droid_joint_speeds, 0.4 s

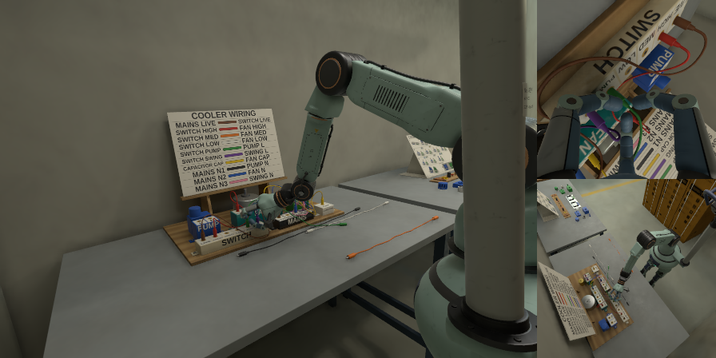R joints -3 50 104 141 43 -166, 647 139 880, 72 46 -51, 44 27 86, 18, tips 0 -15 131, 15 9 132, -16 9 132. Torso joints 299. Base. Camera -175 567 1227, 82 -53 -22, -55 -83 -6

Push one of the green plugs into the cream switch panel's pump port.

[0.01, -0.05, 0.06, -0.01, 0.01, 0.00, 0.81, 0.000, -0.011, 0.002, 0.000, 0.000, 0.000, 0.003, -0.003, -0.001, 0.000, 0.000, 0.000, 0.000]
